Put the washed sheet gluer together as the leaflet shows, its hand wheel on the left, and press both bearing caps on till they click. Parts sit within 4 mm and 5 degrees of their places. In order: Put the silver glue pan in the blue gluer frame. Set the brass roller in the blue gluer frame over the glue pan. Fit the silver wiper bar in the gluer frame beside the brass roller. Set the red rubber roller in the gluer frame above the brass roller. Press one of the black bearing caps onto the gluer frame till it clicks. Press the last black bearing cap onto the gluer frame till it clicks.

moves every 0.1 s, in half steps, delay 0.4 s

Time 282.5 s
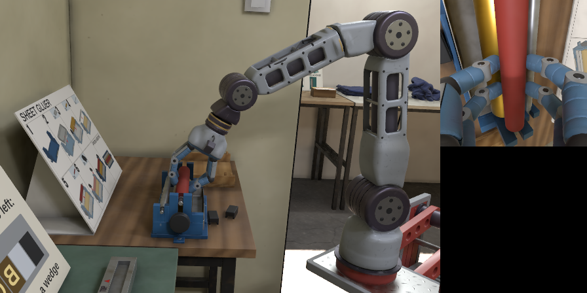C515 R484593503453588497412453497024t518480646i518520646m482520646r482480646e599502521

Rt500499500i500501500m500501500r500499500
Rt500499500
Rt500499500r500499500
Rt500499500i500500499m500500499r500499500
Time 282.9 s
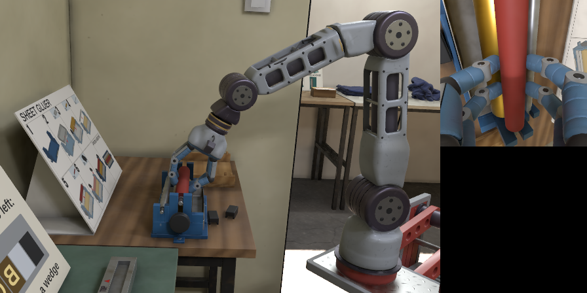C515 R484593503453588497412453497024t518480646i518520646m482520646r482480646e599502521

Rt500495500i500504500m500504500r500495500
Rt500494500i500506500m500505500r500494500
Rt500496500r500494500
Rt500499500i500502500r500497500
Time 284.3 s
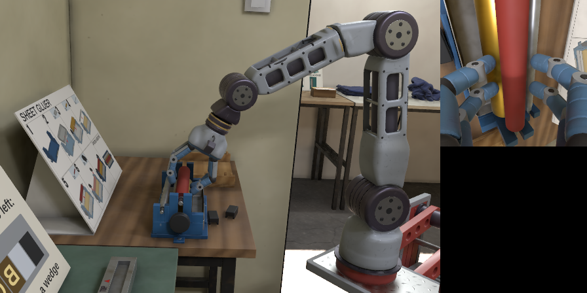C515 R485592503453588497412453497038t518473647i518527646m482527646r482473647e601502521

R563528527454510470500i500503501m500503501
R560530526454510470500
R552530523459508472500t500499500r500499500
R543528516466506478500
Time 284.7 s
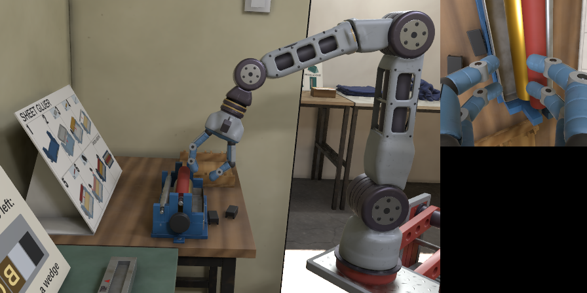C515 R498587506464591481407465509029t518477646i518522645m482523646r482478645e611501523

R528526505477504484500
R513526497488502491500
R503516495
R500506498
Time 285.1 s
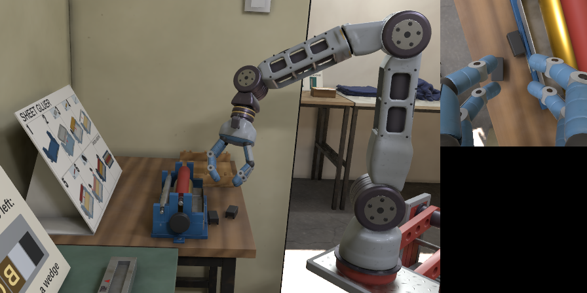C515 R510592510478587456403487523034t518475647i518525646m482525647r482475647e609501523

hold
hold
hold
hold
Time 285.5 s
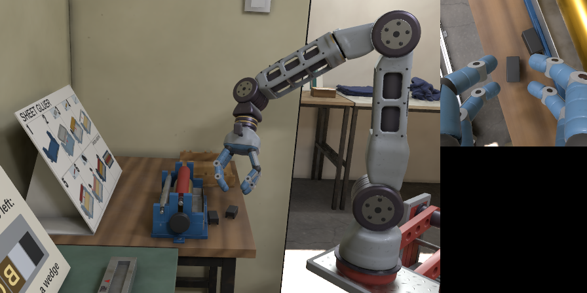C515 R515597511485582444403500526035t518474647i518525646m482525647r482475647e605502524

R500502500
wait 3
R498514491
R498530483
R497540479
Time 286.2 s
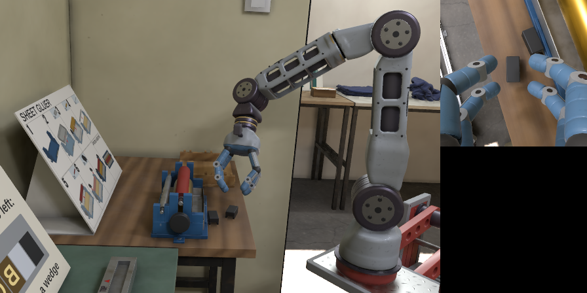C515 R515598511485582445403500526035t518474647i518525646m482525647r482475647e605502524

R495538476
R494530480
R497520485
R497510493
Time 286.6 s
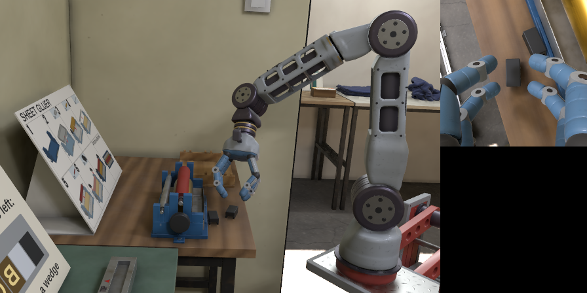C515 R515602508485582445403500526035t518474647i518525646m482525647r482475647e603502524

R499504498
hold
hold
Rm500489501r500511501
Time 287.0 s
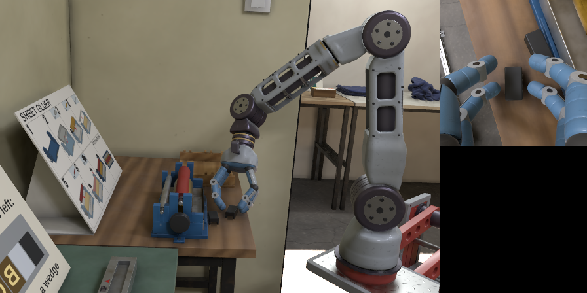C515 R514608504485582445403500526035t518474647i518525646m482525647r482475647e599502525

Rm500486498r500514498
Rm500485497r500515497
Rm500483494r500517494
Rm500482493r500518493
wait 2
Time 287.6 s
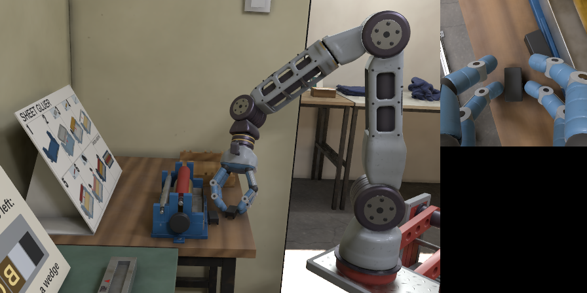C515 R513608504485582445403500526035t518474647i518525646m482519647r482482647e599502525

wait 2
R500474500
R498446501500502500500
R488422509498514500500
R475416519499528498500
R465428527499540498500
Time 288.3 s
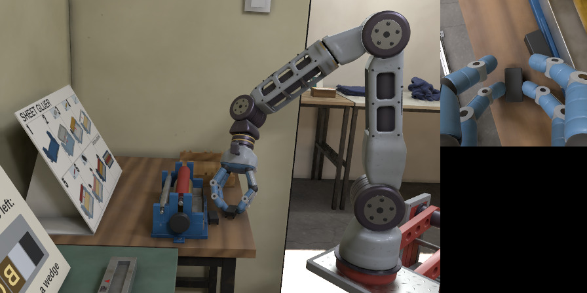C515 R514607504485582445403500526035t518474647i518525646m482517647r482483647e599502525

R457450533497548497500
R455466535497554497500
R453472534497554497500
R453476534497554497500
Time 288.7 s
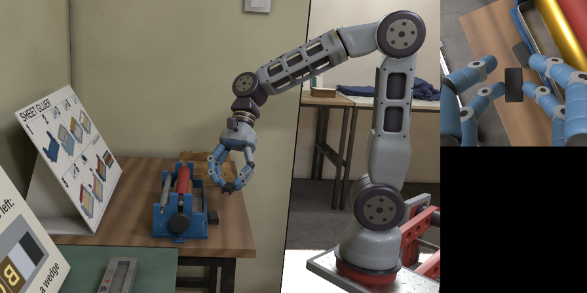C515 R510591507478582447408501539035t518474647i518525646m482517647r482483647e607501523

R453478534496554499500
R453478532498554500500
R453480534499554498500
R451482534497554497500
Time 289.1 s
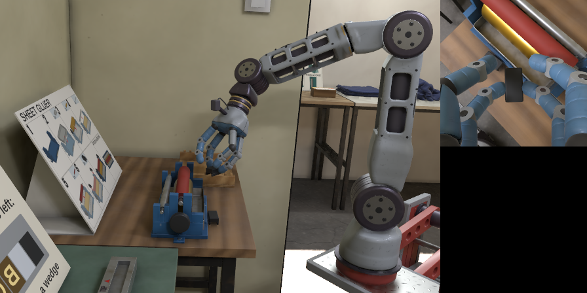C515 R501584514463581454426504567035t518474647i518525646m482517647r482483647e611501522

R453484532497554497500
R458488529499550498500
R465494525498542500500
R478508515498526500500
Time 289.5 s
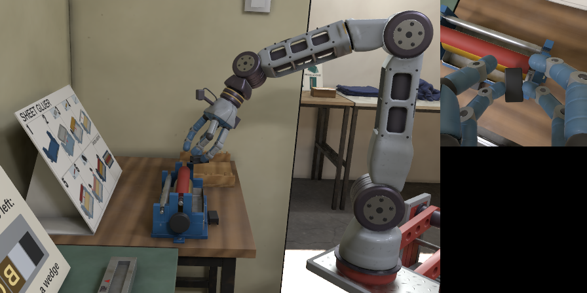C515 R489579523448581472463508592035t518474647i518525646m482517647r482483647e611501522

R490520506500512500500
R497518503
hold
R500500500
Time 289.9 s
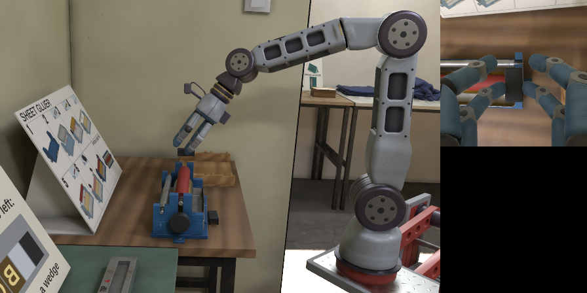C515 R481577529443581488495511599035t518474647i518525646m482517647r482483647e607501523

hold
R500500500500500502500
R504504499498500516500
R511508498499500529500
R510508500501500521500
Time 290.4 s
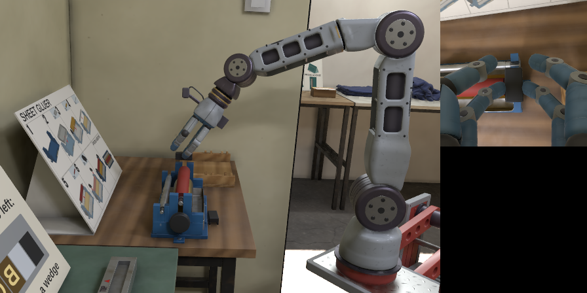C515 R480580530443581490498511599035t518474647i518525646m482517647r482483647e606501523

R504508499
R501508494506500501500
R502506492510500500500
R506504493512502501500
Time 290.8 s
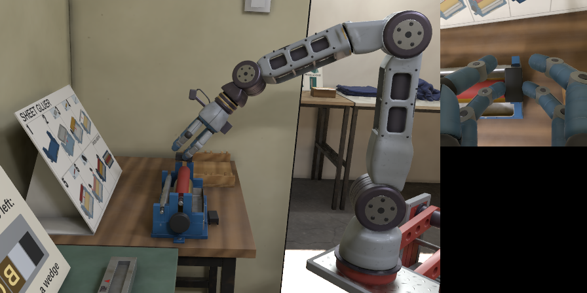C515 R481581529433573490496510599035t518474647i518525646m482517647r482483647e610501523

R509504496513502499500
R505502497510500492500
R496502499504500484500
R492504500500500482500
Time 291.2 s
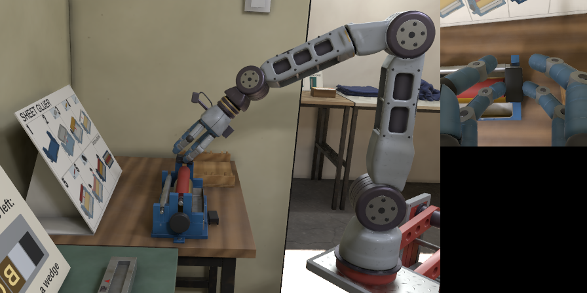C515 R481582529432573494497505600035t518474647i518525646m482517647r482483647e611501522

R491504502500500482500
R494502501
R498500500
hold
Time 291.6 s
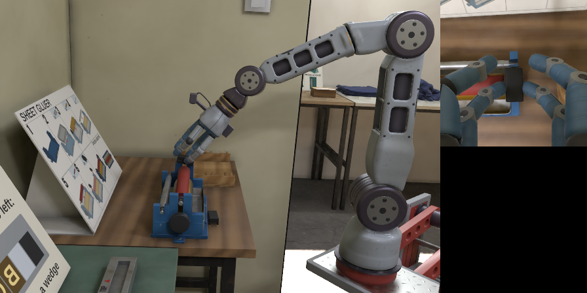C515 R482583528437577498497500600035t518474647i518525646m482517647r482484647e611501523

hold
R500506500500500498500
R500512500
R500514500
R500516500
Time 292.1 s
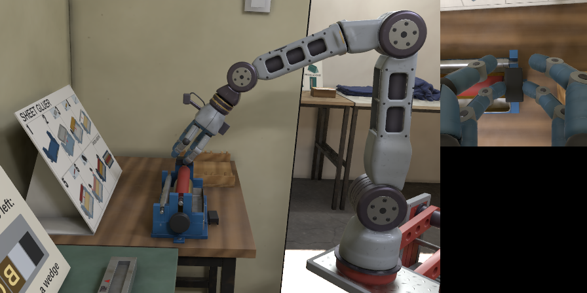C515 R481583528442581498497500600035t518474647i518525646m482517647r482484647e606501523

R500516500
hold
R502506500
R502500500
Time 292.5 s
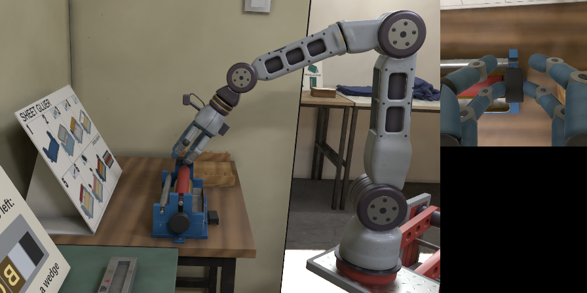C515 R481584528442582498497500600035t518474647i518525646m482517646r482484646e606501523

R500496500
R500496500
R500496500
hold
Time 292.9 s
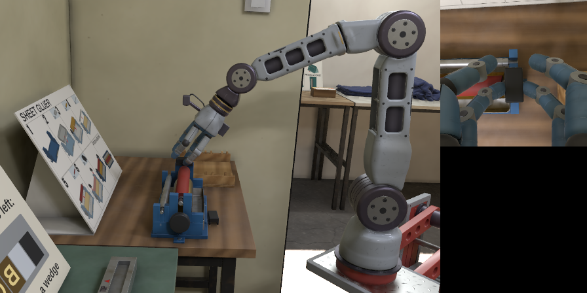C515 R481584528442582498497500600035t518474647i518525646m482517646r482484646e606501523

hold
Rm500512500r500488500
Rm500511499r500489499
hold
Rm500507500r500492500
Rm500501501r500498501
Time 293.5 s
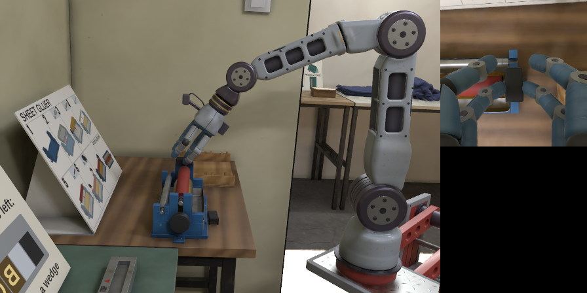C515 R481583528442582498497500600035t518474647i518525646m482517647r482483646e606501523

Rm500499501r500501501
hold
Rm500498500
hold
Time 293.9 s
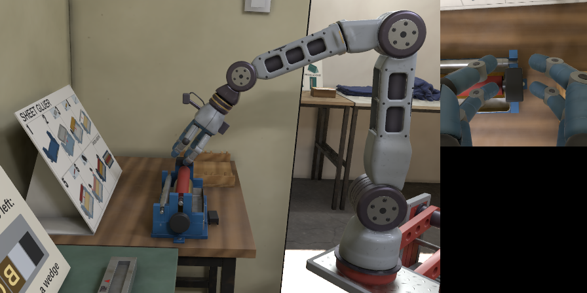C515 R481583528442582498497500600035t518474647i518525646m482528646r482472646e606501523

hold
R503476497t500496500i500504500m500503500r500497500
R511456488499500494500t500493500i500508500m500507500r500493500
R534468461501498478500t500490500i500510500m500509500r500491500
R557498433502494464500
R571520416505492454500
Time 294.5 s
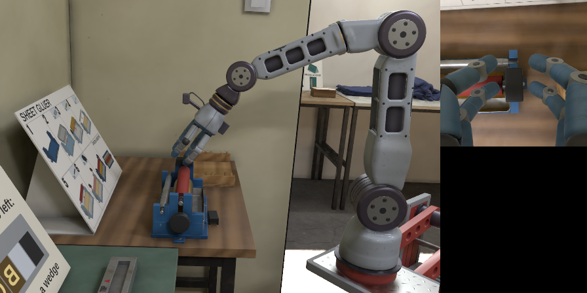C515 R481583528442582498497500600035t518474647i518525646m482526647r482474647e606501523

R575534411506492450500m500502500r500498500
R570542414503494451500
R563544425502494457500
R546550443502494467500
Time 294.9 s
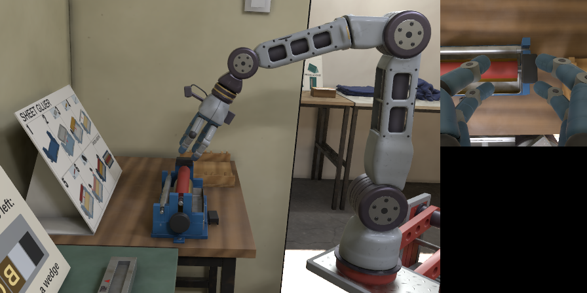C515 R488578520455589498495500600053t518465647i518534646m482534647r482466647e608501523

R532554462501496478500
R515550479
R506538493499500496500
R500520500
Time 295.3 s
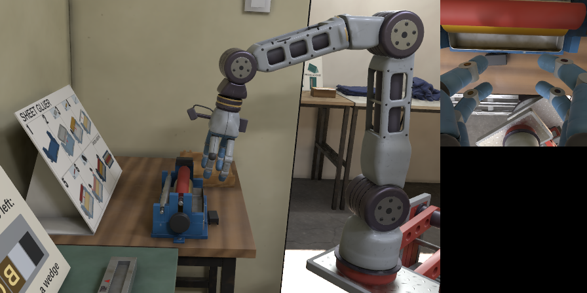C515 R503586503486599499490499599056t518464647i518535646m482535647r482465647e602502521

R500508500
hold
hold
R501518496
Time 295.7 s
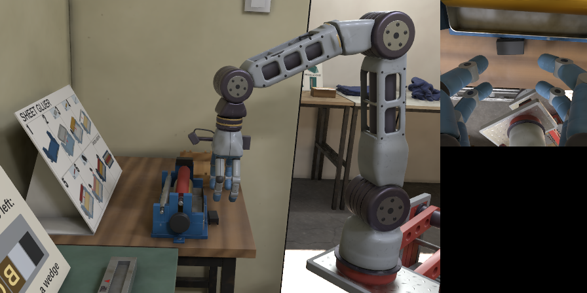C515 R508596497496600500488500599056t518464647i518535646m482536647r482464647e597502519

R502536492
R499546494
R499546498
R498538500
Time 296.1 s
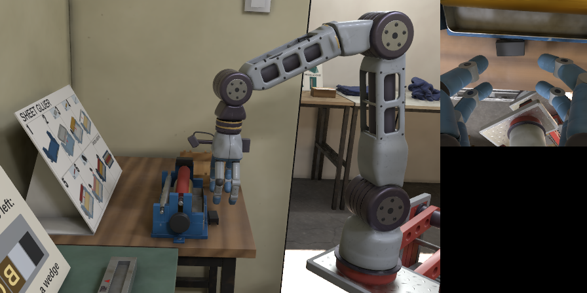C515 R508597497496600499488500599056t518464647i518535646m482536647r482465647e596502519

R500528500
R500514500
R500504500
hold
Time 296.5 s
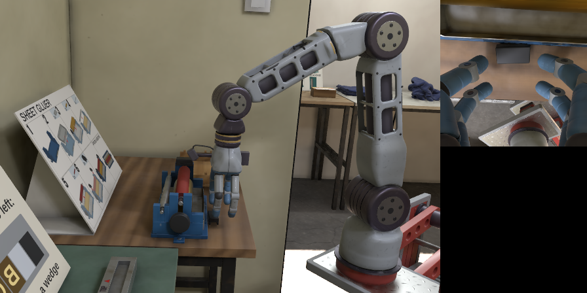C515 R507606496496600499488500599056t518464647i518535646m482536647r482465647e592503518

hold
Rt500519500i500488501
Rt500520500
Ri500488501
Rt500515498i500486499
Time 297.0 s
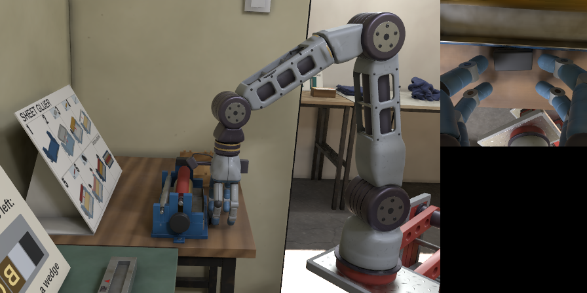C515 R507610496496600499488500599056t518464647i518535646m482536647r482465647e591503518

Rt500520495i500484498
Rt500526492
Rt500529489
Rt500529486
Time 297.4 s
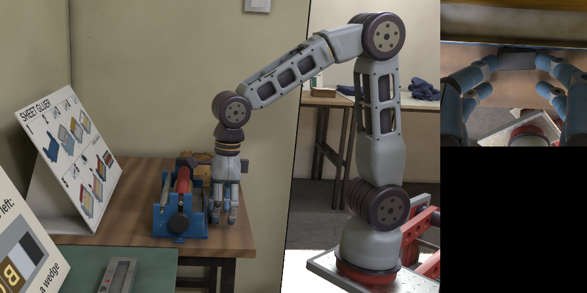C515 R507609496496600499488500599040t518477648i518532649m482536647r482465647e591503518

Rt500527485
hold
hold
hold
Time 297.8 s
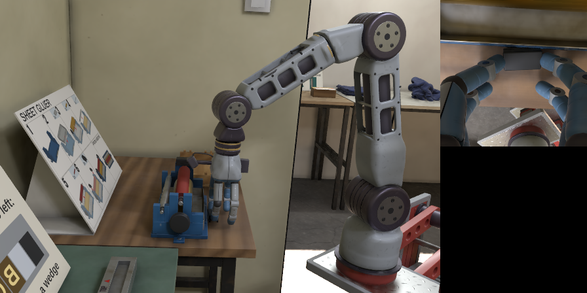C515 R508609496496600500488500599038t518485648i518539650m482536647r482465647e591503518

R500492502
R501480502
R501474502
R502478500
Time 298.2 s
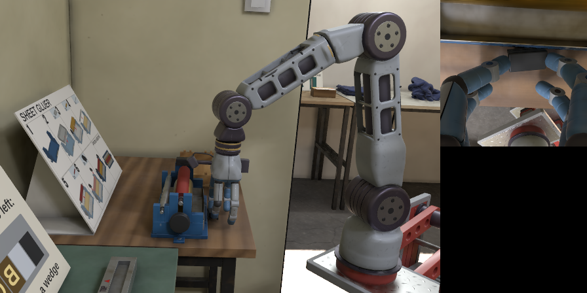C515 R508609496496600499488500599038t518490644i518544650m482536647r482465647e591503518

R500488500
hold
R500500500
hold
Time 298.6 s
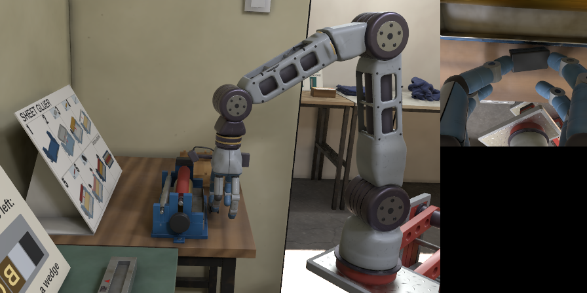C515 R508605497496600499488500599038t518493643i518547650m482536647r482465647e593503518

R500496500
R500474500
R499448498500498500500
R495424495502490500500
R490416489504478501500
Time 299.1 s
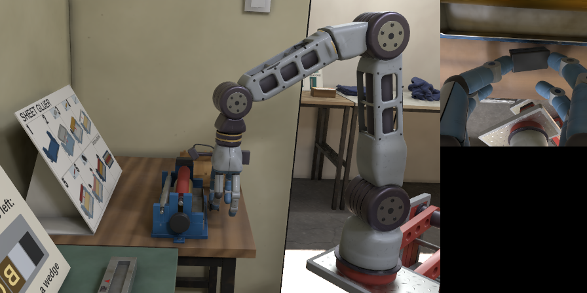C515 R508604496496600499488500599038t518493643i518547650m482536647r482465647e594503518

R483432484506464501500
R480458479508454502500
R477478476508448502500
R477484476508446502500
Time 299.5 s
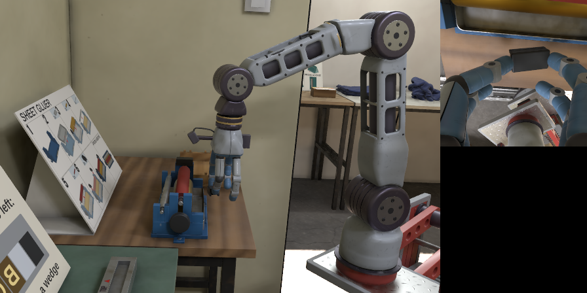C515 R507594496496600500485500599038t518493643i518547650m482536647r482464647e597502519

R476490478508448502500
R477494476507448504500
R476496478507448504500
R479496476507448504500
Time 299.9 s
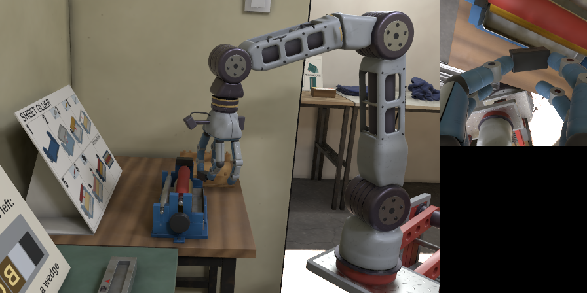C515 R503583491493600504451493587038t518493643i518547650m482536647r482464647e596502518

R479498476507448504500
R478498478507448504500
R477498476508448502500
R477500476508448502500
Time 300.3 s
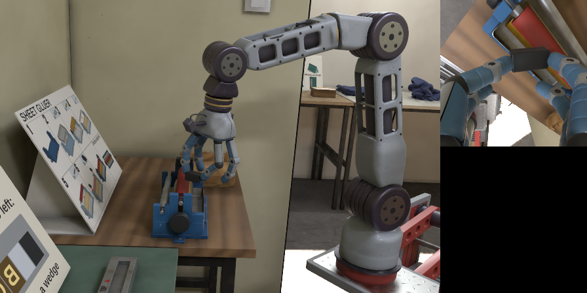C515 R498582487489599506422488561038t518493643i518547650m482536647r482464647e592503516

R478502478507452504500
R481500483505456503500
R487506487503468503500
R492510492504482501500
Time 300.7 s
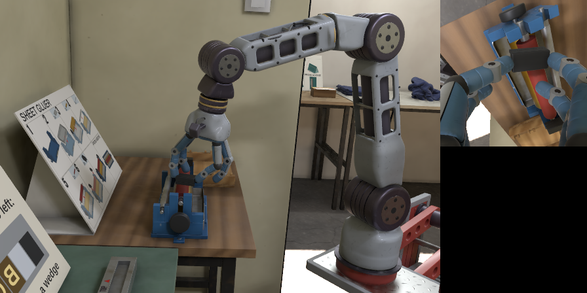C515 R494581482485599507406483530038t518493643i518547650m482536647r482464647e589504514

R499508496502492500500
hold
hold
hold
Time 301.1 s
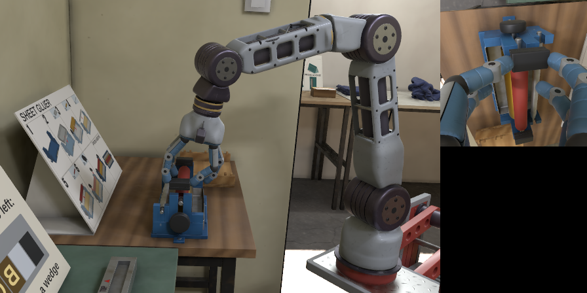C515 R489582478480598507402480498038t518493643i518547650m482536647r482464647e587504512

R503502497500498508500
R506506493500498518500
R506508493501498521500
R505510497500500518500
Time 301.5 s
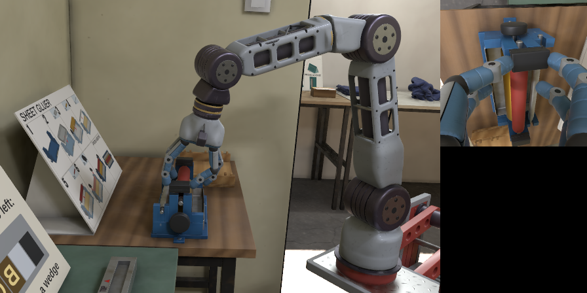C515 R489583478480598507402480495038t518493643i518547650m482536647r482464647e586505512

R504508501500500510500
R501506502499500504500
R499508504494500501500
R500506508488498499500
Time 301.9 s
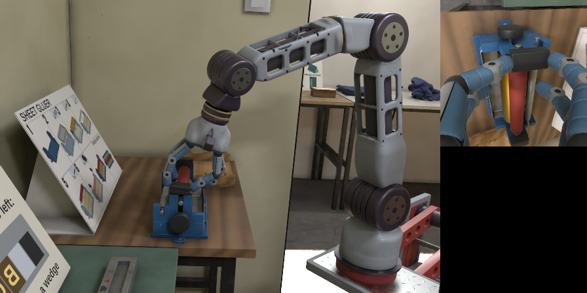C515 R490584477470595507405471494038t518493643i518547650m482536647r482464647e591504513

R504506507486498499500
R507508504488500499500
R504502501492500492500
R498500500497500485500
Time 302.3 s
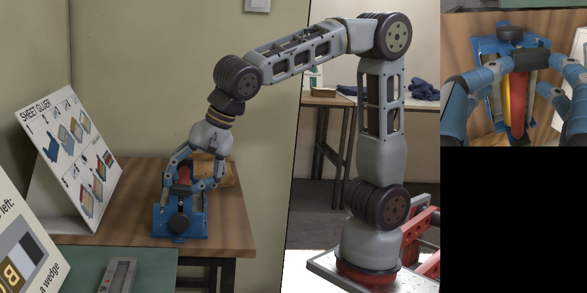C515 R490585477466594505406466495037t518494643i518547650m482536647r482464647e593503514

R494500499500500482500
R494498499502500482500
R496498499501500488500
hold
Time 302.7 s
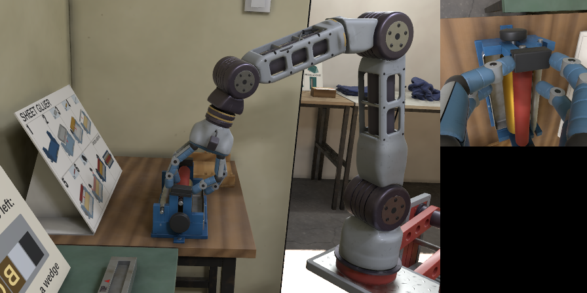C515 R491586478468595497405468497037t518495642i518549650m482536647r482464647e595503516

R498500500
hold
hold
R500506500
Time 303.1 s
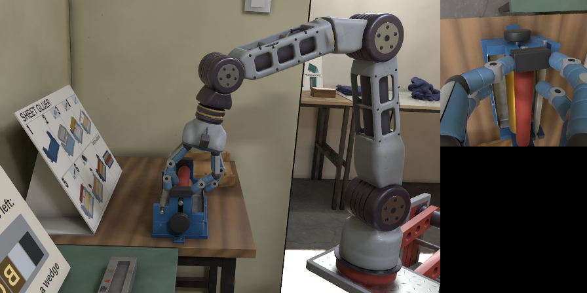C515 R490586478480598497402480497037t518495642i518548650m482536647r482464647e588504514

R500510500
R500512500
R498514500
R498514500
R498512500
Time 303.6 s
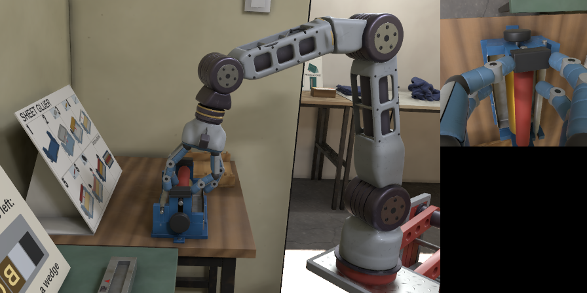C515 R490587478479598497402479497037t518495642i518548650m482536647r482464647e588504514

R498506500
R498500500
R498496500
R498496500
